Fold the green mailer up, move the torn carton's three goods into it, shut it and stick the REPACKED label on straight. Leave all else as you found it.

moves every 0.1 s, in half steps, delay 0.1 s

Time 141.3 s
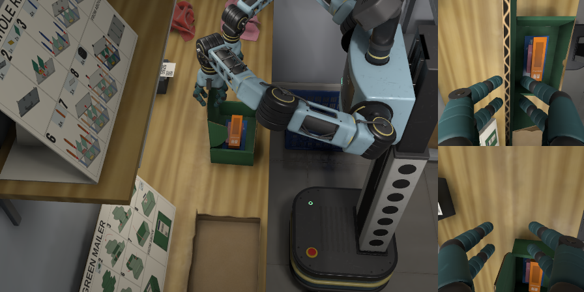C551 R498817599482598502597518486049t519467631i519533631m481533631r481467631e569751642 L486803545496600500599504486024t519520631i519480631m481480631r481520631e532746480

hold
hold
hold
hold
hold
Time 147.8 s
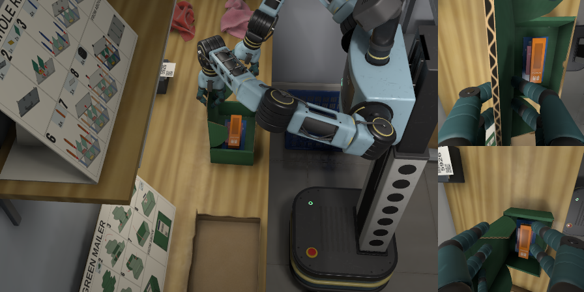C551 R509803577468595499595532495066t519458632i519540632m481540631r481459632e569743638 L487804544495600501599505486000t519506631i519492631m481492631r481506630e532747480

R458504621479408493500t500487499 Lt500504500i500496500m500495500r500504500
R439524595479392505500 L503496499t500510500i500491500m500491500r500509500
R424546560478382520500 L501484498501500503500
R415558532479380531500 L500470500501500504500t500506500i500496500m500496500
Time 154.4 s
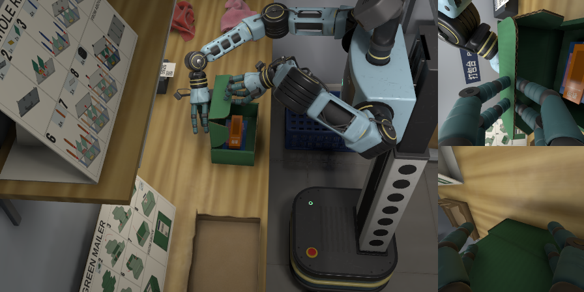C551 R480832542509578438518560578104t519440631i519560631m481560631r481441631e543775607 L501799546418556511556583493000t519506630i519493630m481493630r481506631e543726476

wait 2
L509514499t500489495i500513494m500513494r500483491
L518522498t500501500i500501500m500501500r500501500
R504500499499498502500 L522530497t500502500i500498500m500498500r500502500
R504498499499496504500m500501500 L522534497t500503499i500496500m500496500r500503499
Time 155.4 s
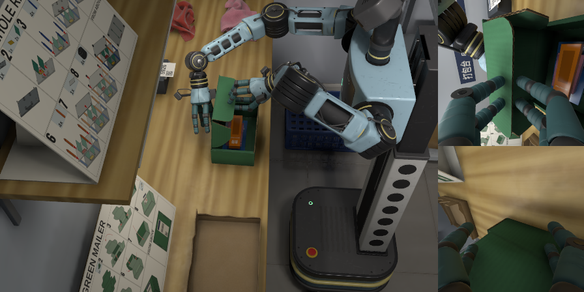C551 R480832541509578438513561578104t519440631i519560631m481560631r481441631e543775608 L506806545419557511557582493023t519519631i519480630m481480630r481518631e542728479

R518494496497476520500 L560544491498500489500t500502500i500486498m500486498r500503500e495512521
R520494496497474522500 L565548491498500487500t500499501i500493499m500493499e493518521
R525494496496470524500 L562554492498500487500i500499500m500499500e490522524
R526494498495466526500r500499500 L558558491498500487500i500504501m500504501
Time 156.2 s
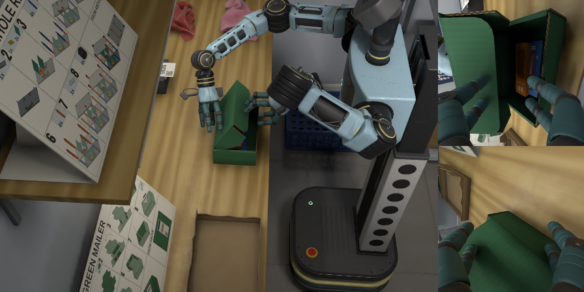C551 R486830541509578438474562574104t519440631i519560631m481560631r481439631e546775615 L524821543426566510565575491053t519530631i519461630m481459630r481530631e539734487

R519500500497474520500 L518546496498500493500i500506500m500509501
R516500501499478516500 L510538497m500508500e494520517
R513498500498484512500 L505526498m500505500
Rr500502500
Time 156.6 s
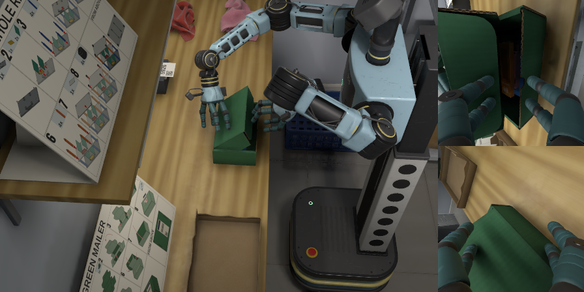C551 R489830541509578438458560568104t519440631i519560631m481560631r481439631e547776618 L528828542428569509568573491046t519530631i519468631m481469631r481530631e538738491

hold
R503500499 L500502500m500499501
Lm500498501
Lm500497501
Lm500496501
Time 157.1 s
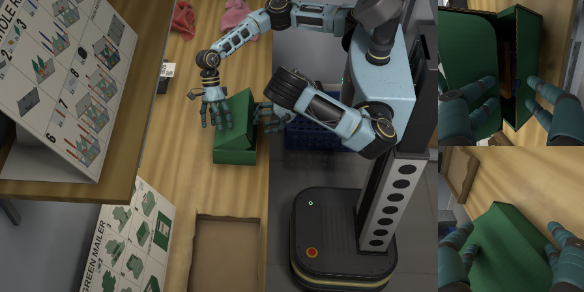C551 R490830541510577437452559565104t519440631i519560631m481560631r481440631e547776618 L528831542428569510568572491044t519530631i519470631m481473631r481530631e538739492

R504500499501496504500 L500508500m500495500
R508500501499490508500 L501514498m500494500
R512500502500486513500 L501522498m500494500
R514502503499482515500 L503524499m500494500e487528500
R516502503499480516500r500501501e505498510 L503526499m500494500e484536499
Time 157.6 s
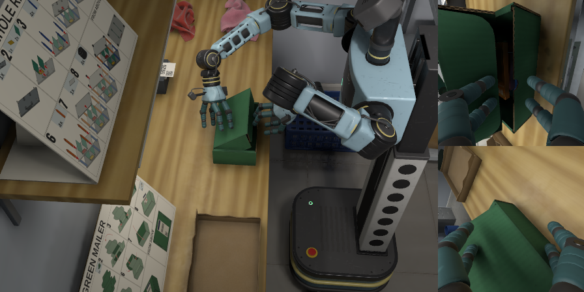C551 R491830541509577437448557563104t519440631i519560631m481560631r481440631e548776619 L528832542429569509569572491045t519530631i519470631m481471631r481530631e538740493

R516504503499480516500 L504528499m500493500e482540496
R514506503499482515500 L505524498m500493501e484540497
R512508502498484512500 L507520498m500493501e484536492
R510510501499486510500 L511512498m500492501e487532494
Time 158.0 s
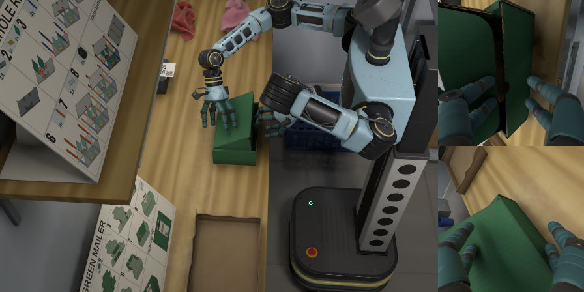C551 R492831542509578438439554558104t519440631i519560631m481560631r481439631e549776621 L529836542429569509569572491045t519530631i519470631m481470630r481530631e535746493

R510512501499488510500r500503501 L519502494501500498500e489524488
R509514503501488511500r500504501 L528478486499500485500
R507514505500486513500 L530452474496500469500m500493501
R507516505500484513500r500505501 L509438455492500455500
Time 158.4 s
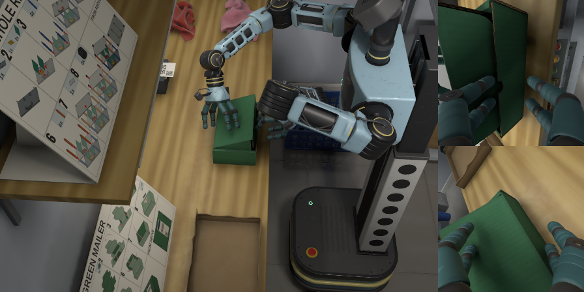C551 R494832542510577437431551552104t519440631i519560631m481560631r481438631e549777622 L532838541430571509570571491045t519530631i519470631m481468631r481530631e534750491

R505518504499484515500 L482434437493500447500m500502500
R504518506499484515500r500505502 L454440425494500445500m500506500
R502520505499484515500r500505502 L434446422496500446500m500506499
R502520507499484515500r500506502 L424452421495500447500m500504500
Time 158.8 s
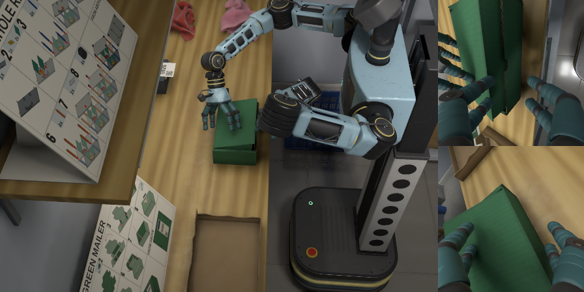C551 R494835543510578438424546546104t519440631i519560631m481560631r481438631e550778622 L531829533450587505586550488045t519530631i519470631m481466631r481530631e533743469

R504520508497484514500 L419454421494500449500
R506516508497482514500 L419456421494500449500m500501500
R507512509499482515500 L421458424494500451500
R510510508499482515500r500505501 L432464432496500456500e512516460
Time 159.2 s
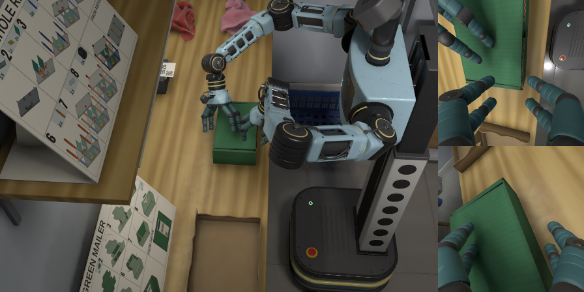C551 R494838544509577437417541538104t519440631i519560631m481560631r481440631e550780623 L519822520477597503597523488044t519530631i519470631m481470631r481530631e538744446

R510508508499482516500 L445472445497502465500
L466480465497502478500
R509508505
hold
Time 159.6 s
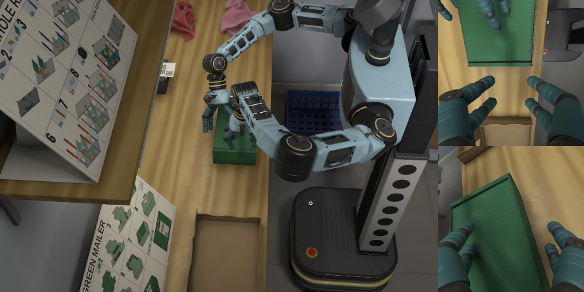C551 R495838545510577437412536531104t519440631i519560631m481560631r481439631e551781624 L510817511497600501599503487044t519530631i519470631m481470631r481530631e539746441

R507508505501496504500r500507502 L500498500
Rr500508502
hold
Rr500509502
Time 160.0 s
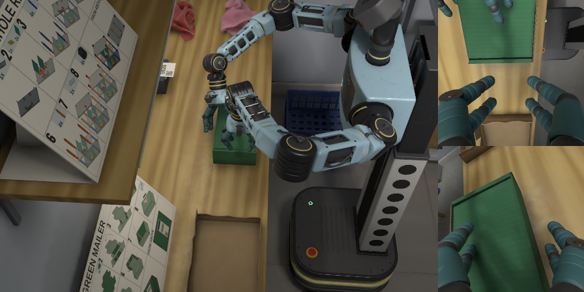C551 R496838545510577437411535529104t519440631i519560631m481560631r481438630e551781624 L509816509500600500599500487044t519530631i519470631m481470631r481530631e539746441

hold
Rr500509503
Rr500510503
L501498503
L500500506
Rr500511503
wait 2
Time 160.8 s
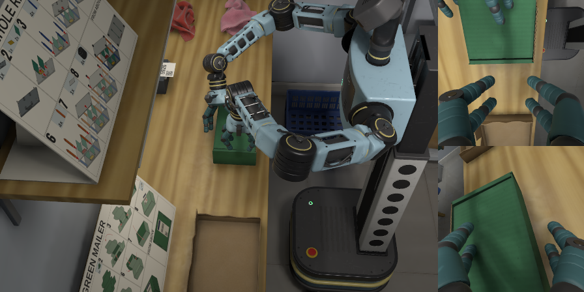C551 R496838545510577437411536529104t519440631i519560631m481560631r481438630e551781624 L508816510500600500599500487044t519530631i519470631m481470631r481530631e539746441

Rr500511503
Rr500512503
hold
R502498505t500510500i500491500m500491500r500515501
R499474510t500512500i500489500m500489500
R495448526502508501500t500512500i500489500m500489500
R492420552503530492500t500512500i500490500m500490500r500514501 L502498501
R494412578507556481500t500512500i500489500m500489500r500512500
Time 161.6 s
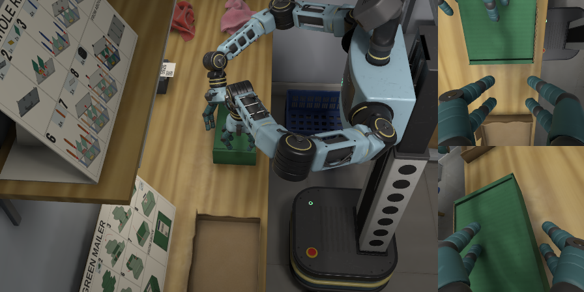C551 R496837546510577438411535529086t519450631i519552632m481552632r481446631e552780625 L508817510500600500599500487044t519530631i519470631m481470631r481530631e539747441

R495420600508582471500t500511500i500489500m500489500r500511500e553442573
R497436613509598463500t500505500i500490500m500490500r500509500e561440574
R497448620510606459500t500503500i500496500m500496500r500505500
R496454621508610458500i500496500m500496500r500503500
